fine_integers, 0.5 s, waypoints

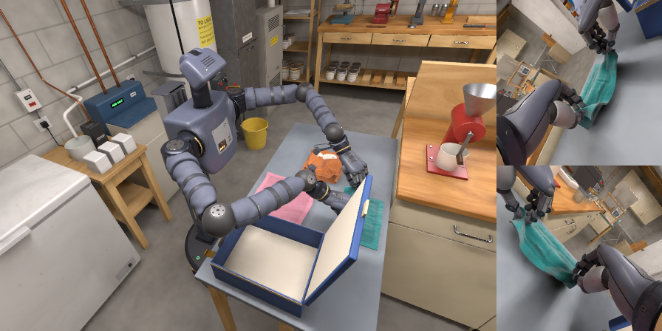R 657 -103 99, 23 0 -97, 94 27 23, 0, tips 17 42 123, 21 55 125, 4 55 125, -12 51 122, -28 54 109. L 660 69 100, 23 -1 -97, -73 65 -18, 3, tips 14 -39 123, 21 -57 125, 4 -58 125, -13 -53 122, -28 -54 110. Base. Camera 659 -750 854, -38 66 -64, 90 43 -9
65656,-10287,9937,17795,23459,2094,0,1651,4188,12263,2135,5533,12465,356,5550,12463,-1250,5124,12160,-2796,5377,10943,65996,6945,9958,-12159,26613,-1505,302,1361,-3925,12302,2068,-5666,12514,398,-5787,12505,-1260,-5306,12201,-2761,-5430,10951,0,0,0

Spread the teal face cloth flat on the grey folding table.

63400,-10215,7163,17748,24159,1573,27,1594,4814,12018,2080,5107,12326,383,5425,12397,-1251,5118,12161,-2788,5374,10944,63737,7016,7135,-11753,27406,-1064,0,1631,-4732,12026,2069,-5271,12355,410,-5509,12393,-1261,-5300,12203,-2754,-5426,10952,-1,0,3
